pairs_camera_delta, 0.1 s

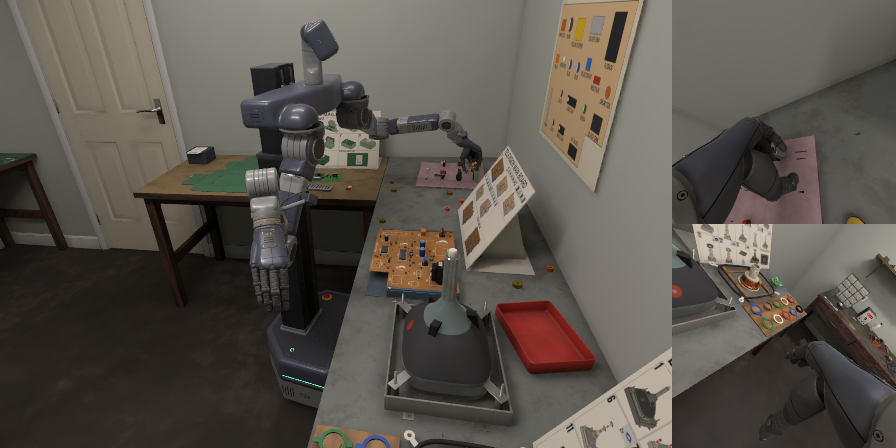R -119 143 881, 6 89 46, 14 45 -88, 96, tips 15 -12 123, 21 106 124, 4 106 125, -13 107 122, -28 104 102. L 577 -243 1714, 5 89 46, -98 13 -13, 22, tips 15 -21 124, 15 -73 125, 6 -43 74, -10 -40 66, -22 -39 59. Base. Camera 1443, -6 -89 -46

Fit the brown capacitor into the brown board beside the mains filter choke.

R: position x=+0 y=+0 z=+0 | L: position x=+26 y=-17 z=+44 rotation rx=-0.4 ry=-5.9 rz=-3.3 grip=+1 thumb thumb_x=+0 thumb_y=-1 thumb_z=+0 index index_x=+0 index_y=+0 index_z=+0 middle middle_x=+0 middle_y=+0 middle_z=-1 ring ring_x=+0 ring_y=-1 ring_z=-1 little little_x=+0 little_y=+0 little_z=+0 | base forward=+0 left=+0 turn_left=+0.0
